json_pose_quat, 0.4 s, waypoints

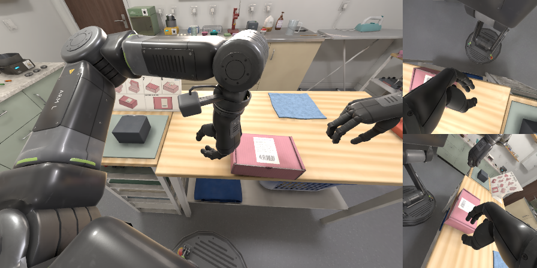R 487 -221 1048, -1 3 -100, -20 98 3, 34, tips 15 22 124, 24 71 125, 6 72 125, -10 40 66, -22 39 59. L 312 131 1059, 19 65 -74, 31 67 67, 20, tips 15 -29 125, 23 -64 126, 6 -65 125, -10 -40 66, -21 -39 60. Base. Head 24 44. Camera 99 32 1353, 61 29 -74, 41 -91 -3
{"right": {"position": [0.487, -0.221, 1.048], "rotation": [0.001, 0.100, -0.995, -0.013], "gripper": 0.034, "thumb": [0.015, 0.022, 0.124], "index": [0.024, 0.071, 0.125], "middle": [0.006, 0.072, 0.125], "ring": [-0.010, 0.040, 0.066], "little": [-0.022, 0.039, 0.059]}, "left": {"position": [0.312, 0.131, 1.059], "rotation": [0.030, 0.183, 0.914, 0.360], "gripper": 0.020, "thumb": [0.015, -0.029, 0.125], "index": [0.023, -0.064, 0.126], "middle": [0.006, -0.065, 0.125], "ring": [-0.010, -0.040, 0.066], "little": [-0.021, -0.039, 0.060]}, "base": [0.000, 0.000, 0.000], "head": [0.420, 0.769]}

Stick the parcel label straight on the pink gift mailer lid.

{"done": true}
